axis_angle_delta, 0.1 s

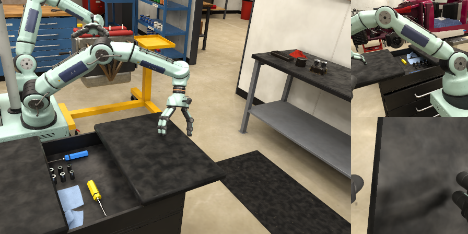R 586 -655 1015, -25 -44 -86, -96 0 28, 129, tips 0 -77 177, 15 75 178, -15 75 178. L 410 46 1287, -38 -92 -7, -93 38 -1, 152, tips 0 92 177, 15 -91 178, -15 -91 178. Camera -62 -1660 1748, 47 74 -48, 86 -50 8

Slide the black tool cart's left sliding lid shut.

right position: -0.8 -0.1 0.0; gripper: 13.0; thumb: 0.0 0.0 0.0; index: 0.0 0.0 0.0; middle: 0.0 0.0 0.0
left position: 0.0 0.0 0.0
